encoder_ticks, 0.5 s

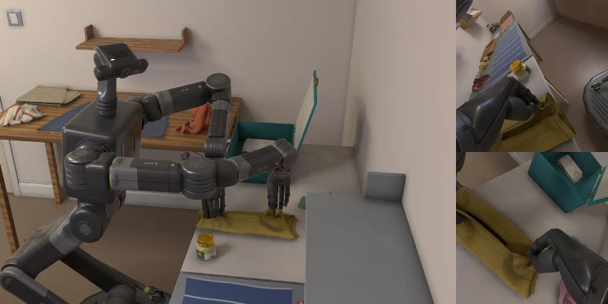R joints 96 1 -89 46 104 -81 -54, 576 20 68, 0 -34 -94, -14 93 -34, 0, tips 12 52 119, 20 55 125, 4 59 127, -13 50 122, -28 52 109. L joints 109 30 -115 119 89 -32 2, 365 -15 47, 0 0 -100, -7 100 0, 0, tips 14 -42 124, 23 -53 127, 2 -50 125, -12 -47 121, -28 -49 110. Torso joints 206. Base. Camera 636 -1375 951, -13 89 -44, 99 15 0
3139,2062,1032,2575,3230,1126,1439,0,12,52,119,20,55,125,4,59,127,-13,50,122,-28,52,109,3293,2388,743,3404,3061,1689,2065,0,14,-42,124,23,-53,127,2,-50,125,-12,-47,121,-28,-49,110,206,0,0,2048

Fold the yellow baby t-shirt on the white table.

3145,2144,1061,2670,3239,1150,1472,0,19,75,105,20,35,115,5,43,119,-13,50,122,-28,52,109,3310,2364,767,3399,3080,1671,2085,0,20,-80,102,18,-27,113,5,-40,119,-12,-48,121,-28,-49,110,206,0,0,2048
